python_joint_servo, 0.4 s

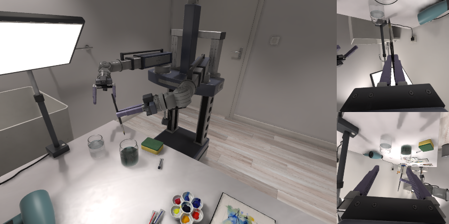R joints 5 56 56 56 -60 -71, 694 -55 196, 56 67 -48, -77 64 0, 80. L joints 17 98 119 73 -68 -83, 788 176 246, 62 -74 -28, 77 64 0, 7. Torso joints 582. Camera 1128 611 542, -74 -48 -48, -56 82 4
right.servo_j([0.088, 0.056, 0.056, 0.977, -1.044, -1.246])
right.gripper.move(0.080)
left.servo_j([0.298, 0.098, 0.119, 1.269, -1.186, -1.454])
left.gripper.move(0.007)
torso.move(0.582)

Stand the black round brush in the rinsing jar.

right.servo_j([0.088, 0.056, 0.056, 0.972, -1.046, -1.244])
left.servo_j([0.298, 0.098, 0.119, 1.266, -1.187, -1.452])
left.gripper.move(0.000)
torso.move(0.548)
